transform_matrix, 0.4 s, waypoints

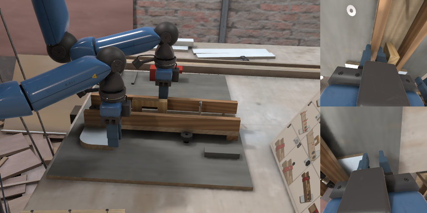R 360 40 879, 0 -1 -100, 14 -99 1, 29. L 443 288 888, -2 0 -100, 14 -99 0, 18. Base. Camera 654 -749 1411, -19 87 -46, 98 22 2
right matrix: 0.990 0.138 0.004 0.360 0.138 -0.990 -0.005 0.040 0.003 0.006 -1.000 0.879; gripper: 0.029
left matrix: 0.990 0.139 -0.015 0.443 0.139 -0.990 0.002 0.288 -0.015 -0.004 -1.000 0.888; gripper: 0.018
base: 0.000 0.000 0.000

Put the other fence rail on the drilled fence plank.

right matrix: 0.990 0.139 0.005 0.360 0.139 -0.990 -0.004 0.040 0.005 0.005 -1.000 0.879
left matrix: 0.990 0.139 -0.014 0.442 0.139 -0.990 0.002 0.289 -0.014 -0.004 -1.000 0.887; gripper: 0.000
